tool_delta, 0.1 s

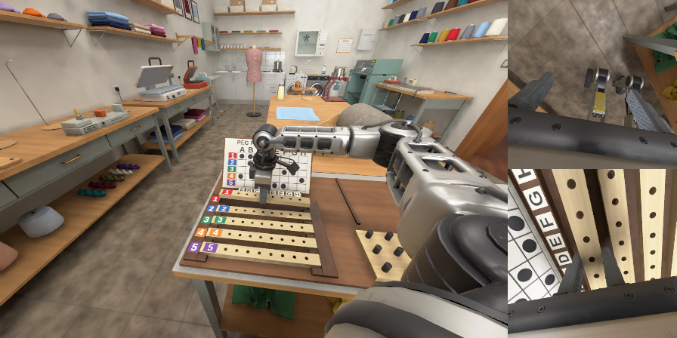R 32 385 424, 0 100 0, -15 0 -99, 28. L -357 255 14, 0 100 0, 81 0 59, 110. Base. Head -36 33. Camera 439, 0 55 84, 100 0 0

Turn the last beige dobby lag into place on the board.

R500500504500499496472 L500500500 B500500500
